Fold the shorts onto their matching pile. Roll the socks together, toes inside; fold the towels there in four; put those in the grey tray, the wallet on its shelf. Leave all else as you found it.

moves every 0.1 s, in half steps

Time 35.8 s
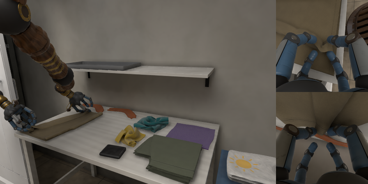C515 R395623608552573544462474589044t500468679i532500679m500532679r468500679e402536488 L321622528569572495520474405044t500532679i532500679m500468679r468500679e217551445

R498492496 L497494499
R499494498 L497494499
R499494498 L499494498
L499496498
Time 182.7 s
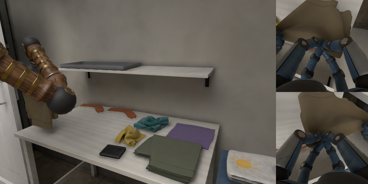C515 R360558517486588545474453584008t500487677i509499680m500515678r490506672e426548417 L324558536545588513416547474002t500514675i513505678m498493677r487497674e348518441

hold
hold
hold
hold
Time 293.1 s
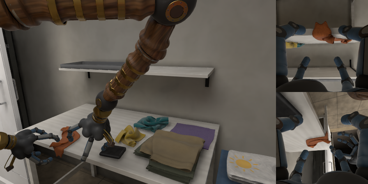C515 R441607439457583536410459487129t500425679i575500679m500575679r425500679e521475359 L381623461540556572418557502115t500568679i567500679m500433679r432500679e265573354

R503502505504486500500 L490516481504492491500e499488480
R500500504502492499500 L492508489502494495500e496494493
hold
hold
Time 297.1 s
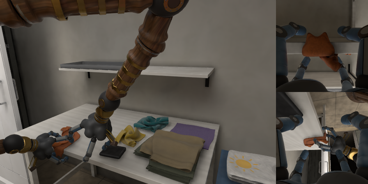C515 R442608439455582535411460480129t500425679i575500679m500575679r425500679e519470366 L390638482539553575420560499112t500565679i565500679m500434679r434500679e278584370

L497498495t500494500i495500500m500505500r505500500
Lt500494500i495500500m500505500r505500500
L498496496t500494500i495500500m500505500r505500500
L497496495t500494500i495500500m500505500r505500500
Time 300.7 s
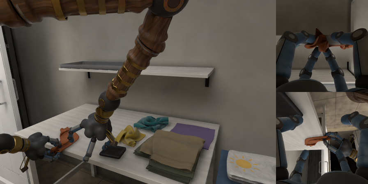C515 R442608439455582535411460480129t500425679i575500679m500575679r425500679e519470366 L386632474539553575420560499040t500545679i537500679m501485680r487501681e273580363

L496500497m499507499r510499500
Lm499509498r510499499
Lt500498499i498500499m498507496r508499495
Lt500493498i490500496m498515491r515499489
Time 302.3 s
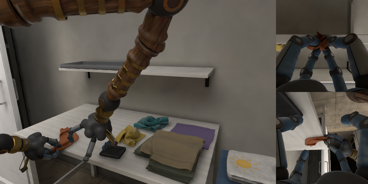C515 R442608439455582535411460480129t500425679i575500679m500575679r425500679e519470366 L386632473539553575420560499020t500527679i524500679m502487681r489502682e272580363

Lt500495500i494500499
Lt500494500i493500499
Lt500494500i493500499
Lt500494499i498500498
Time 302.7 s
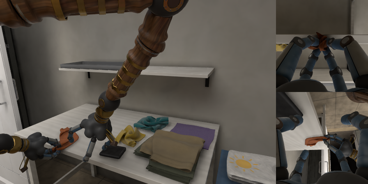C515 R442608439455582535411460480129t500425679i575500679m500575679r425500679e519470366 L386632473539553575420560499015t500521680i521500681m502486681r489501683e272580363

Lt500493499
Lt500493499i498501498
Lt500497499r508499497
Lt500492495i487501494m499515492r518499492
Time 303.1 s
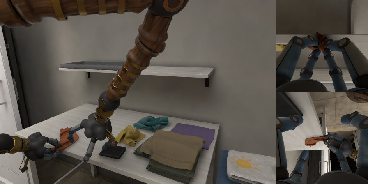C515 R442608439455582535411460480129t500425679i575500679m500575679r425500679e519470366 L386632473539553575420560499013t500518680i522500680m501486681r488500683e272580363

Lt500487492i479500490m499524487r528500487
Lt500483490i475500486m498529482r533500482
hold
Lr532500481
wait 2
L497502499
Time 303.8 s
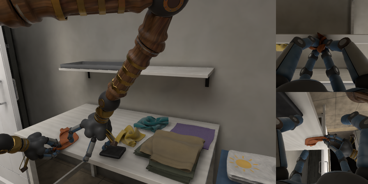C515 R442608439455582535411460480129t500425679i575500679m500575679r425500679e519470366 L386632473539553575420560499011t500516679i520500679m503486681r492500683e272580363

L497500499
L497500499499502503500
hold
L497502499500500500500
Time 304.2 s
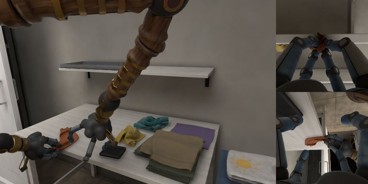C515 R442608439455582535411460480129t500425679i575500679m500575679r425500679e519470366 L386632473539553575420559500011t500516679i520500679m503486681r492500683e272580363

hold
hold
hold
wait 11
L497492499
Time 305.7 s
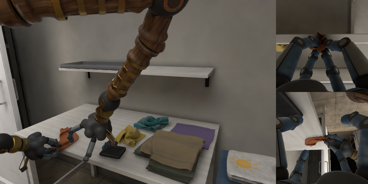C515 R442608439455582535411460480129t500425679i575500679m500575679r425500679e519470366 L386632473539553575420560500011t500516679i520500679m503486681r492500683e272580363

L498482501
L499470503499500498500i476500486
L500460504
L502458508499498498500
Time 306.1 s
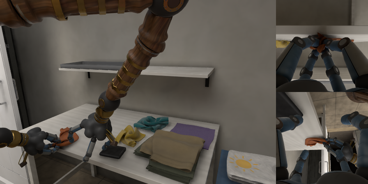C515 R442608439455582535411460480129t500425679i575500679m500575679r425500679e519470366 L386624474540553575420560500011t500516679i520500679m503486681r492500683e271580363

L504458512498496501500
L504458516
L507460517498498501500
L508462519498496501500
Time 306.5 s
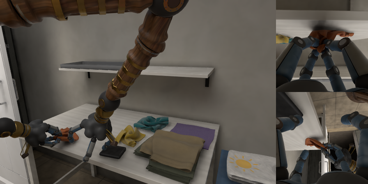C515 R442608439455582535411460480129t500425679i575500679m500575679r425500679e519470366 L388616477537555575420559497011t500516679i520500679m503486681r492500683e274582367

L507464521498496501500
L508464523498496501500
L508466523
L509466525499496498500
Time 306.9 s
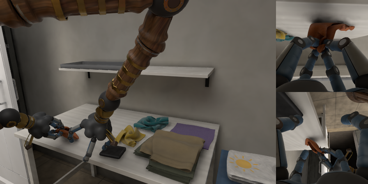C515 R442608439455582535411460480129t500425679i575500679m500575679r425500679e519470366 L390608483535556575419559494011t500516679i520500679m503486681r492500683e279585371

L507466526498496501500
L507468526
L510468527498498501500
L508468528497496499500
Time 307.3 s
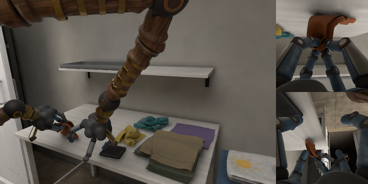C515 R442608439455582535411460480129t500425679i575500679m500575679r425500679e519470366 L392601489533557575419558491011t500516679i520500679m503486681r492500683e285588378

L507466526497496499500
L507466526498496501500
L507466526
L507468526498498501500
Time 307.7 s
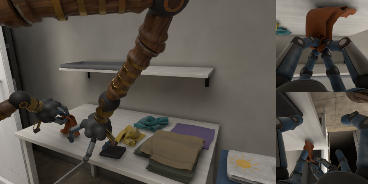C515 R442608439455582535411460480129t500425679i575500679m500575679r425500679e519470366 L394594495531558575419558488011t500516679i520500679m503486681r492500683e291590385

L507468526498496501500
L508468528
L506468528498498501500
L504468529498498501500
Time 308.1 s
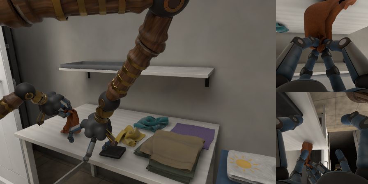C515 R442608439455582535411460480129t500425679i575500679m500575679r425500679e519470366 L396587501529560575419557486011t500516679i520500679m503486681r492500683e298592393

L504468529500496500500
L506470528499496498500
L506470528497498499500
L504470529498498501500
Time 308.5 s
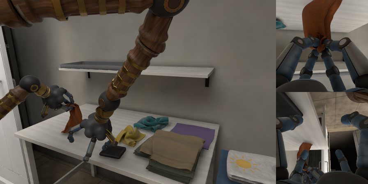C515 R442608439455582535411460480129t500425679i575500679m500575679r425500679e519470366 L398581508527560575419557484011t500516679i520500679m504486681r492500683e305592402

L505470531498496501500
L505472531
L505474531498498501500
L503476528
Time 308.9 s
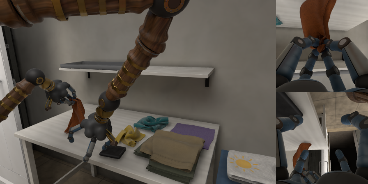C515 R442608439455582535411460480129t500425679i575500679m500575679r425500679e519470366 L399576514525561575419556481011t500516679i520500679m504486681r492500683e311592411

L502478524500498500500
L500482518
L501488511
L498492505
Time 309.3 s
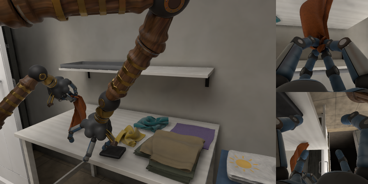C515 R442608439455582535411460480129t500425679i575500679m500575679r425500679e519470366 L400572518525561575419556481011t500516679i520500679m504486681r492500683e315591416

L496498502
hold
hold
L497498499
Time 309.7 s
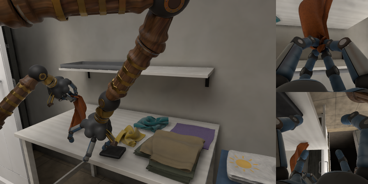C515 R442608439455582535411460480129t500425679i575500679m500575679r425500679e519470366 L400572519525561575419556481011t500516679i520500679m504486681r492500683e315591416

hold
hold
hold
hold
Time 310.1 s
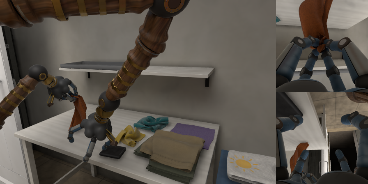C515 R442608439455582535411460480129t500425679i575500679m500575679r425500679e519470366 L400572519525561575419556481011t500516679i520500679m504486681r492500683e315591416

hold
hold
L498494501
L497488504502498499500
L498480508504498498500
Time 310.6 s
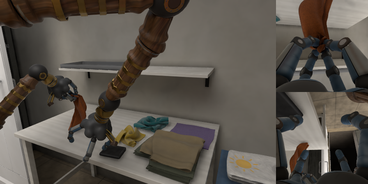C515 R442608439455582535411460480129t500425679i575500679m500575679r425500679e519470366 L400571519524561575419556481011t500516679i520500679m504486681r492500683e315591417

L498476513505500497500
L498476517506500499500
L497478520506500499500
L499482523505500497500
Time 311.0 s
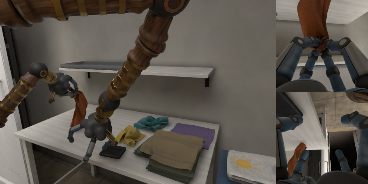C515 R442608439455582535411460480129t500425679i575500679m500575679r425500679e519470366 L400566523525558578420558483011t500516679i520500679m504486681r492500683e317590420

L500488525
L498492526
L498492526
L499492528
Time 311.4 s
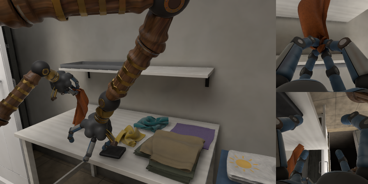C515 R442608439455582535411460480129t500425679i575500679m500575679r425500679e519470366 L401564529525557579421559483011t500516679i520500679m504486681r492500683e319589423

L499494528
L499496523
L497496520
L497498515
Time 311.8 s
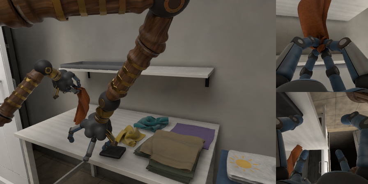C515 R442608439455582535411460480129t500425679i575500679m500575679r425500679e519470366 L401564534525557579421558483011t500516679i520500679m504486681r492500683e320588427

L498498510
hold
L498498501
hold
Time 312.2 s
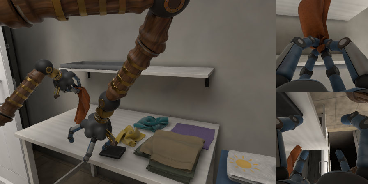C515 R442608439455582535411460480129t500425679i575500679m500575679r425500679e519470366 L401563536525556579421559483011t500516679i520500679m504486681r492500683e321588428

hold
hold
hold
hold
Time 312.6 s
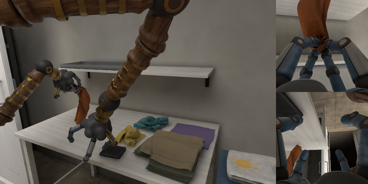C515 R442608439455582535411460480129t500425679i575500679m500575679r425500679e519470366 L401563536525556579421559483011t500516679i520500679m504486681r492500683e321588428

hold
hold
hold
hold
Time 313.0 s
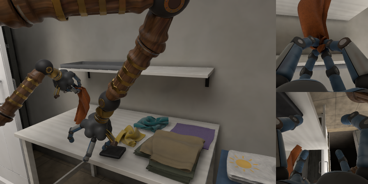C515 R442608439455582535411460480129t500425679i575500679m500575679r425500679e519470366 L401563536525556579421559483011t500516679i520500679m504486681r492500683e321588428

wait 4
L496498497
L497498490
L497496481
L496496471
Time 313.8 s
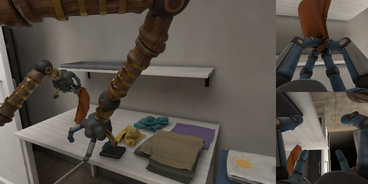C515 R442608439455582535411460480129t500425679i575500679m500575679r425500679e519470366 L401563535525556579421559483011t500516679i520500679m504486681r492500683e320588427

L496496463
L497496461
L496498459500502500500
L496498459
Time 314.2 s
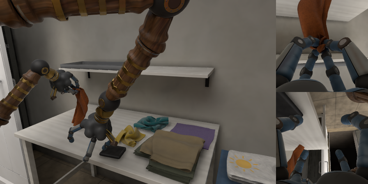C515 R442608439455582535411460480129t500425679i575500679m500575679r425500679e519470366 L401563526526556578421559484011t500516679i520500679m504486681r492500683e319590422

L497498461
L497498461498502501500
L495498460
L495498460
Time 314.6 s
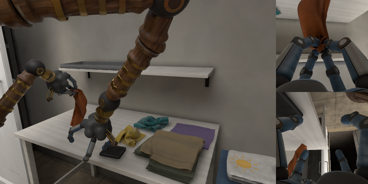C515 R442608439455582535411460480129t500425679i575500679m500575679r425500679e519470366 L401563517527557578420558485011t500516679i520500679m504486681r492500683e317590418

L495498460
L495498460
L495498460500502500500
L495500460
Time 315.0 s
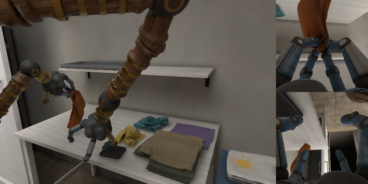C515 R442608439455582535411460480129t500425679i575500679m500575679r425500679e519470366 L400562508527557578420558485011t500516679i520500679m504486681r492500683e314591413

L495500460
L493500461
L493498461498502501500
L495498460
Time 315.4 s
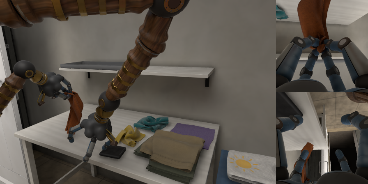C515 R442608439455582535411460480129t500425679i575500679m500575679r425500679e519470366 L399562499528557577420558486011t500516679i520500679m504486681r492500683e311592409

L495500460
L493500461
L491500462500502500500
L492502459
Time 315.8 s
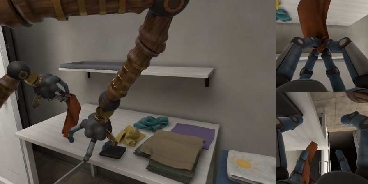C515 R442608439455582535411460480129t500425679i575500679m500575679r425500679e519470366 L399563492528558577420558486011t500516679i520500679m504486681r492500683e308592404

L491500462498502501500
L492504464
L491508471498502501500
L487514493
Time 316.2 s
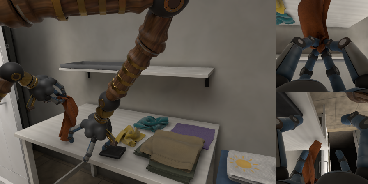C515 R442608439455582535411460480129t500425679i575500679m500575679r425500679e519470366 L397564483529559575419557487011t500516679i520500679m504486681r492500683e305592400

L481520515498500501500
L477522526
L479520529497500499500
L481520528498498501500
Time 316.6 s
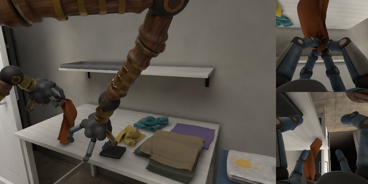C515 R442608439455582535411460480129t500425679i575500679m500575679r425500679e519470366 L394569488529560575419557486011t500516679i520500679m504486681r492500683e301592397

L481520528498494501500
L481520528500492500500
L483518527500492500500
L483518527498492501500
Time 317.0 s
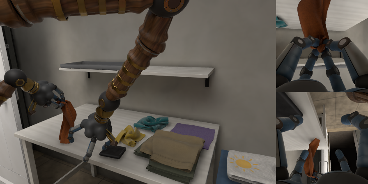C515 R442608439455582535411460480129t500425679i575500679m500575679r425500679e519470366 L390573494525561576419556482011t500516679i520500679m504486681r492500683e301592397

L483518527498492501500
L489510517
hold
hold
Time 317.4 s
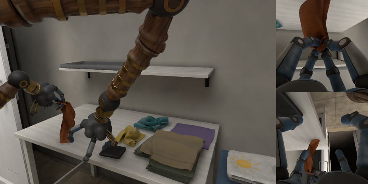C515 R442608439455582535411460480129t500425679i575500679m500575679r425500679e519470366 L388576498522561576420555478011t500516679i520500679m504486681r492500683e301592397

hold
hold
L492510511499492498500
L485520524499484498500
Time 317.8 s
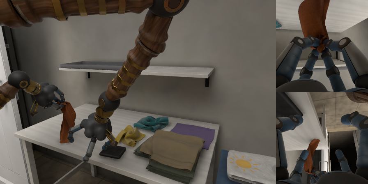C515 R442608439455582535411460480129t500425679i575500679m500575679r425500679e519470366 L388576498521561576420556478011t500516679i520500679m504486681r492500683e301592397

L484522529498482501500
L486522528497482499500
L485524526497482499500
L484524525498480501500
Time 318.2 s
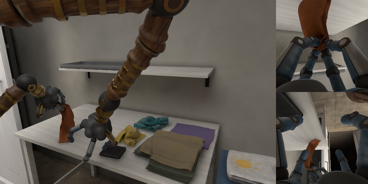C515 R442608439455582535411460480129t500425679i575500679m500575679r425500679e519470366 L384582506510563577425555465011t500516679i520501679m504486681r492500683e304592400

L485522524498480501500
L486524525497480499500
L485526526497482499500
L485524526497482499500
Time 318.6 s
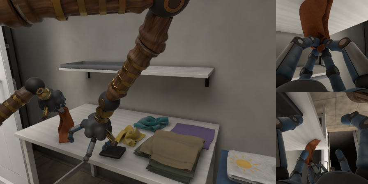C515 R442608439455582535411460480129t500425679i575500679m500575679r425500679e519470366 L381588512498564577431555453011t500516679i520501679m504486681r492500683e307592405

L486524525497480499500
L486524525498480501500
L486524525498482501500
L485526524497482499500
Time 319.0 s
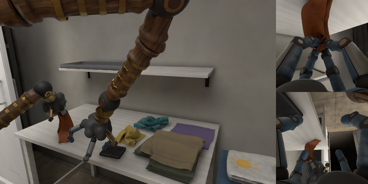C515 R442608439455582535411460480129t500425679i575500679m500575679r425500679e519470366 L378594518487565575439554442011t500516679i520501679m504486681r492500683e310592410

L485526524497482499500
L486526525497482499500
L486524525497480499500
L485524526497480499500
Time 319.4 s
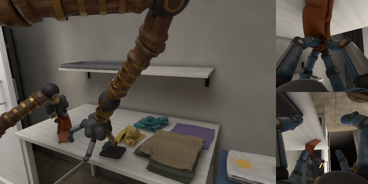C515 R442608439455582535411460480129t500425679i575500679m500575679r425500679e519470366 L375600523476566571448553433011t500516679i519501679m504486681r492500683e314591415

L485524526497480499500
L485526524497480499500
L486526525499480498500
L486526525499480498500r530500482
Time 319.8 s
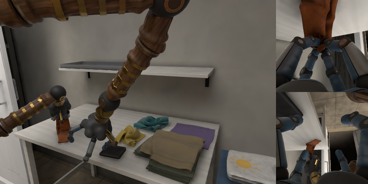C515 R442608439455582535411460480129t500425679i575500679m500575679r425500679e519470366 L372605528467567566458552426011t500516679i519502679m504486681r492500683e318590421

L486524525497480499500
L485524524497482499500
L485526524498482496500
L484526525498480496500
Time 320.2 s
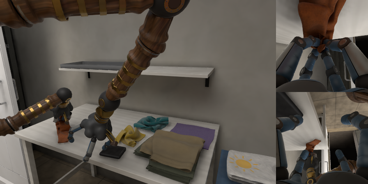C515 R442608439455582535411460480129t500425679i575500679m500575679r425500679e519470366 L369612534457569559472552419011t500516679i519502679m504486681r492500682e322588427

L484524525499480498500
L484526525497482499500
L484524525497482499500
L483524523499482498500
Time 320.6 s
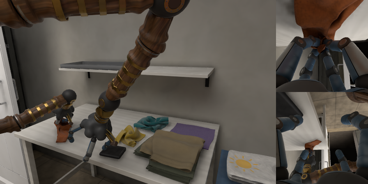C515 R442608439455582535411460480129t500425679i575500679m500575679r425500679e519470365 L365618540449569551485551415011t500516679i519502679m505486681r493500682e326586434

L484522520501484497500
L485518519498486496500
L488512516499488498500
L491510509499492498500
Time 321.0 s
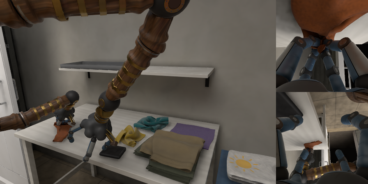C515 R442608439455582535411460480129t500425679i575500679m500575679r425500679e519470365 L362623544444570544495550414011t500516679i519502679m505486681r493500682e328583439

hold
hold
hold
hold
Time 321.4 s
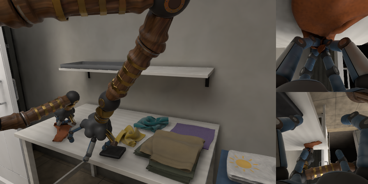C515 R442608439455582535411460480129t500425679i575500679m500575679r425500679e519470365 L362623544444571543497550413011t500516679i519502679m505486681r493500682e329583440

hold
L497502499501500502500
L499504498
L501506497503500501500
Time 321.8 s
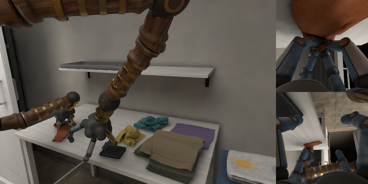C515 R442608439455582535411460480129t500425679i575500679m500575679r425500679e519470365 L362624544443570544496550414011t500516679i519502679m505486681r493500682e329583440

L501506497503500501500
L501506497502500504500
L499504498
L499502498
